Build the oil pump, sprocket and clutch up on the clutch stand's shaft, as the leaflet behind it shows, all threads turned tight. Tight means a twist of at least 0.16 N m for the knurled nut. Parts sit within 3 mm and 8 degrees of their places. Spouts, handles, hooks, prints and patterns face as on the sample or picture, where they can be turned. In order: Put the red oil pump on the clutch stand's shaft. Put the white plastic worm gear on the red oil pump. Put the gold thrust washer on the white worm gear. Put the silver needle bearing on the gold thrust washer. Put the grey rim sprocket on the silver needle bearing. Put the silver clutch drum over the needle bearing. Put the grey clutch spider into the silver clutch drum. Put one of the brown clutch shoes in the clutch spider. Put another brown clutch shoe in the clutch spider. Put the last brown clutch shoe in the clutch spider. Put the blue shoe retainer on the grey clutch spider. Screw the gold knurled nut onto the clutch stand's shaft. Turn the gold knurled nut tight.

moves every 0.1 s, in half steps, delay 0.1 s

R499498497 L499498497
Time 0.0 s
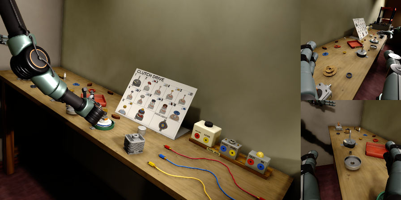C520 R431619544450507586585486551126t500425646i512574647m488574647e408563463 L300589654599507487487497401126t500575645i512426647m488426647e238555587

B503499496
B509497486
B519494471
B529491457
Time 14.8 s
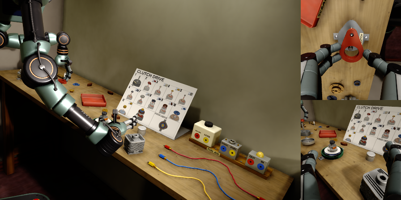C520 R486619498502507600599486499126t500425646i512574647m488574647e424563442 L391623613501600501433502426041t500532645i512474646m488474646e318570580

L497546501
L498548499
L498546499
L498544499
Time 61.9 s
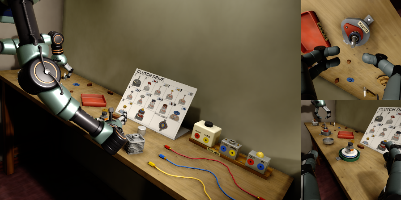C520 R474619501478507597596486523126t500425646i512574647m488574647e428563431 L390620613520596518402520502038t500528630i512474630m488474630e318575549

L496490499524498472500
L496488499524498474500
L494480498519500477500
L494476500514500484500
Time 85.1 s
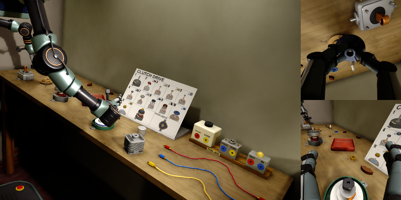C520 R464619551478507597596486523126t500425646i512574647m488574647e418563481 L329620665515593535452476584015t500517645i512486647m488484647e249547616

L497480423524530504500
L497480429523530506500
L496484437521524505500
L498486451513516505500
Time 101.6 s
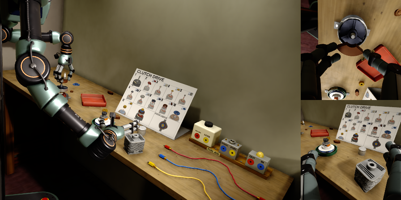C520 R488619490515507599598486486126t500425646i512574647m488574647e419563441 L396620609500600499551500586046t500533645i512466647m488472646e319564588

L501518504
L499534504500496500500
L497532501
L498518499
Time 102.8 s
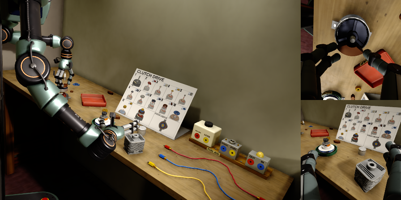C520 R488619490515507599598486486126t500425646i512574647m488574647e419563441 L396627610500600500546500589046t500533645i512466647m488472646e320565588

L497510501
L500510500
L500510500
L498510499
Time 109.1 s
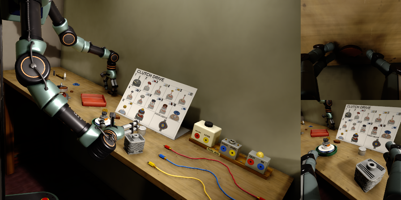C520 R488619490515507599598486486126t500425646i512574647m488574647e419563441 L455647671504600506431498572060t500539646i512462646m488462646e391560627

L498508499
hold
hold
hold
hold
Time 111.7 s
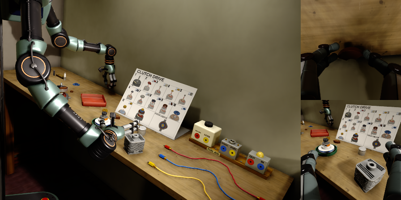C520 R488619490515507599598486486126t500425646i512574647m488574647e419563441 L451633668510599510435499576047t500532645i512471646m488466647e372567624

L431460442513516486500
L423470435513518487500
L418478431512518489500
L413482428511518493500
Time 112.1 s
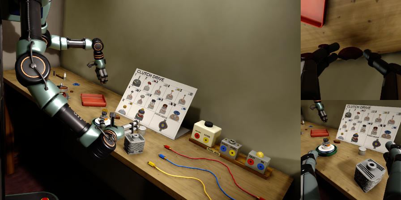C520 R488619490515507599598486486126t500425646i512574647m488574647e419563441 L437626656520596518444496583047t500532645i512471646m488466647e346569619

L413482428508518496500
L417484429504518499500
L413486428502518505500
L413486428499520508500
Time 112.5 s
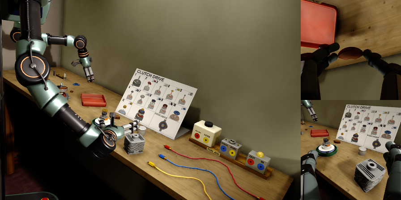C520 R488619490515507599598486486126t500425646i512574647m488574647e419563441 L419623640525595521455492589047t500532645i512471646m488466647e324564613

L412486429496520511500
L414488430491518514500
L418492431488518517500
L418496431486518521500
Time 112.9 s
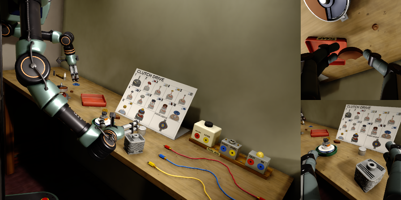C520 R488619490515507599598486486126t500425646i512574647m488574647e419563441 L401620625519597514469493595047t500532645i512471646m488466647e310556608

L422498437487518519500
L434500447488514515500
L452502460492508510500
L475502481496504505500
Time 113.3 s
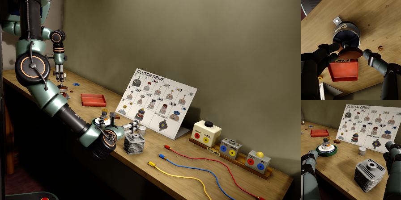C520 R488619490515507599598486486126t500425646i512574647m488574647e419563441 L386620613508600504480497598047t500532645i512471646m488466647e302550601

hold
hold
hold
hold
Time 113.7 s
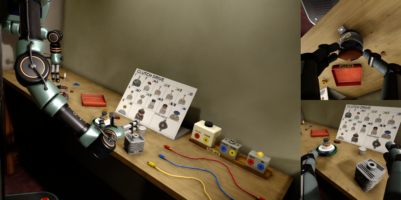C520 R488619490515507599598486486126t500425646i512574647m488574647e419563441 L384620611507600503481498598047t500532645i512471646m488466647e302550600

hold
L500500500
hold
hold
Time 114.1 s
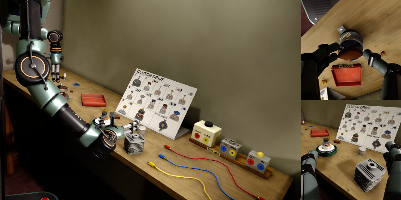C520 R488619490515507599598486486126t500425646i512574647m488574647e419563441 L384621611507600503481498598047t500532645i512471646m488466647e302550600

L498518499
L497534501
L497532501
L500516500
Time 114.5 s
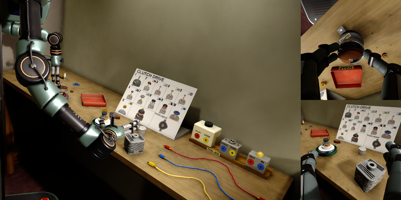C520 R488619490515507599598486486126t500425646i512574647m488574647e419563441 L384625611507600503481498598047t500532645i512471646m488466647e303552597

L498506499
hold
hold
hold
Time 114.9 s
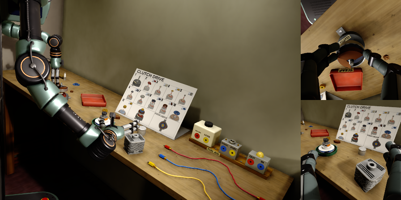C520 R488619490515507599598486486126t500425646i512574647m488574647e419563441 L384627611507600503481498598047t500532645i512471646m488466647e303552596

L499500502500502500500
L499502502500504500500
L499506502
L500508500
L500508500
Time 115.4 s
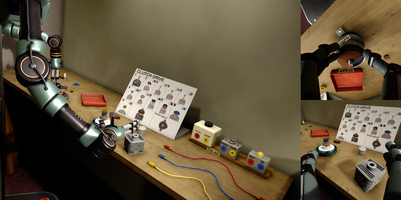C520 R488619490515507599598486486126t500425646i512574647m488574647e419563441 L384628611507600503483498599047t500532645i512471646m488466647e304552596

L498508499
L497508501
L497506501
L500504500
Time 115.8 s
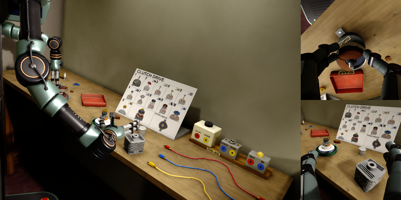C520 R488619490515507599598486486126t500425646i512574647m488574647e419563441 L384630611507600503483498599047t500532645i512471646m488466647e304553595

hold
hold
L497498501
hold
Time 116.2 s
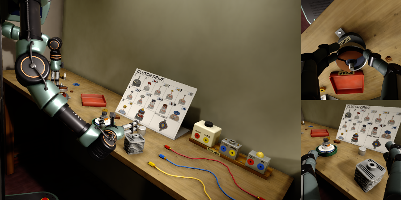C520 R488619490515507599598486486126t500425646i512574647m488574647e419563441 L384630611507600503483498599047t500532645i512471646m488466647e304553594

hold
Lt500497500
Lt500499500m500502500
Lt500501500i500499500m500499500
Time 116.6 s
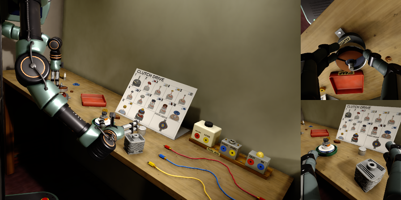C520 R488619490515507599598486486126t500425646i512574647m488574647e419563441 L384630611507600503483498599047t500533645i512471646m488466647e304553595

Lt500502500i500497500m500498500
Lt500503500i500496500m500496500
Lt500503500i500494500m500498500
Lt500503500
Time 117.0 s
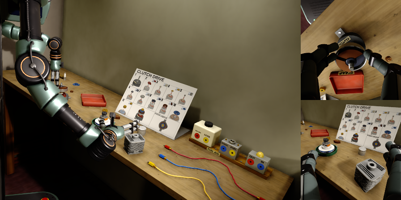C520 R488619490515507599598486486126t500425646i512574647m488574647e419563441 L384630611507600503483498599052t500535645i512468646m488463647e304553595

Lm500501500
hold
hold
L500492500t500502500i500497500m500498500
L500482500
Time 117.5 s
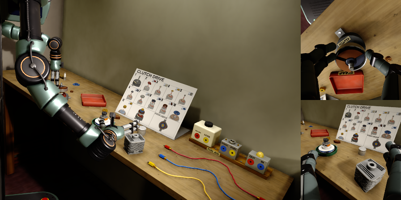C520 R488619490515507599598486486126t500425646i512574647m488574647e419563441 L384630611507600503483498599057t500537645i512464646m488464647e304553595

L498464499t500502500
L497452501501498498500
L500462500506490489500
L502482501510480482500
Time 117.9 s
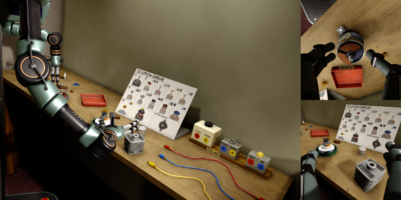C520 R488619490515507599598486486126t500425646i512574647m488574647e419563441 L384622611509599505480497598060t500539645i512462646m488462647e301549598

L504492499512476477500
L506490500512476472500
L507488498512476472500
L508488501510476472500
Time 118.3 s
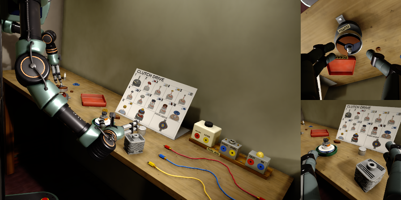C520 R488619490515507599598486486126t500425646i512574647m488574647e419563441 L386620611525595516462494592060t500539645i512462646m488462647e296543587

L510488501510476472500
L512488502509478474500
L516484503505482479500
L518480504503490484500
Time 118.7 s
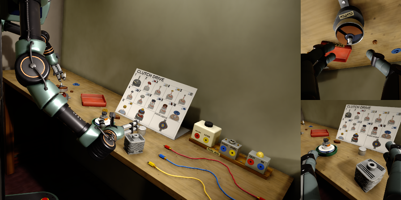C520 R488619490515507599598486486126t500425646i512574647m488574647e419563441 L389617612539588527447497585060t500539645i512462646m488462647e294539575

L513486505
L505494504501498498500
hold
hold
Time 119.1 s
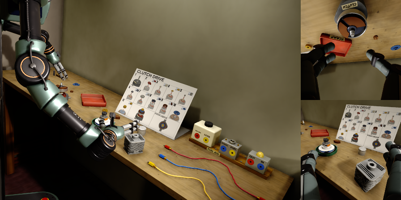C520 R488619490515507599598486486126t500425646i512574647m488574647e419563441 L391615612541587529445498584060t500539645i512462646m488462647e295539573

B501499499
B506495495
L500500500 B515486486
L503500499500500500500 B525476475
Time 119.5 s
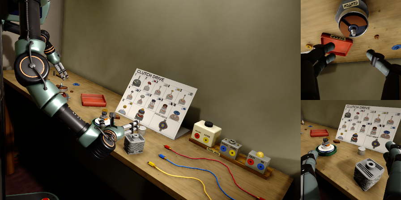C520 R489618487517507598598485484126t500425646i512574647m488574647e421563439 L394615611542586528447499585060t500539645i512462646m488462647e299539573

B534467466
B540460460
L511498493 B543457457
B543456456
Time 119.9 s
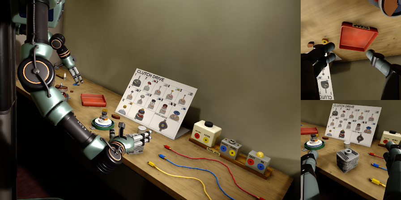C520 R505619463528507596595486473126t500425646i512574647m488574647e431563424 L425615597545587523457498590060t500539645i512462646m488462647e325539570

B541459458
B535464463
B528472471
B518482481
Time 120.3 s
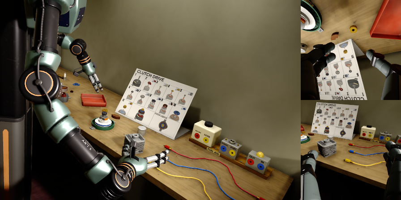C520 R517620438538507592592486463126t500425646i512574647m488574647e438563408 L452615580547587518467498594060t500539645i512462646m488462647e349539565

B508492491
hold
hold
hold
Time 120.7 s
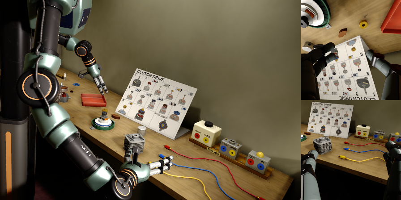C520 R517619435539507592591485462126t500425646i512574647m488574647e438563405 L454615578547586517468498595060t500539645i512462646m488462647e352538565

hold
hold
hold
hold
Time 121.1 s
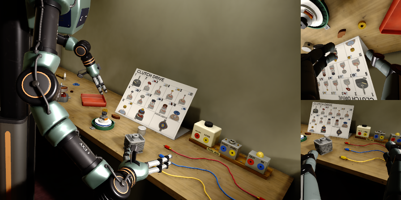C520 R518619435540507592591486462126t500425646i512574647m488574647e439563405 L455615578547587517468498595060t500539645i512462646m488462647e352539564

hold
hold
hold
L510506501492490506500
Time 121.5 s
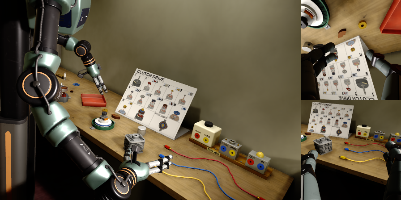C520 R517619435539507592591486462126t500425646i512574647m488574647e439563405 L455615578547586517468498595060t500539645i512462646m488462647e352539564

L522512499483478513500
L532516498479474518500
L536522500481474519500
L542528502483474518500
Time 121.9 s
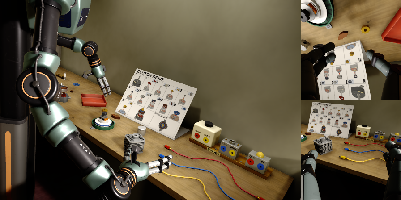C520 R518619435540507592591486462126t500425646i512574647m488574647e439563405 L460619577535593513452506588060t500539645i512462646m488462647e362551567

L547532499483472518500
L545536499485472518500
L543538498485472518500
L540544499485470520500
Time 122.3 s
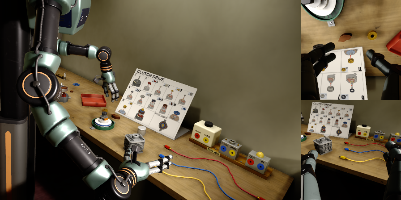C520 R518619435540507592591486462126t500425646i512574647m488574647e439563405 L470626577520598508434508575060t500539645i512462646m488462647e379564568

L536546500487472519500
L529548502489472519500
L521548501489472519500
L510546501493478514500
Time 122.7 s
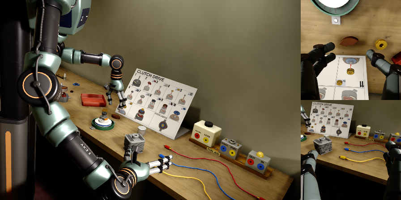C520 R518619435540507592591486462126t500425646i512574647m488574647e439563405 L476637577505600502419503559060t500539645i512462646m488462647e394571570

L504540501497486509500
L500524500
hold
hold
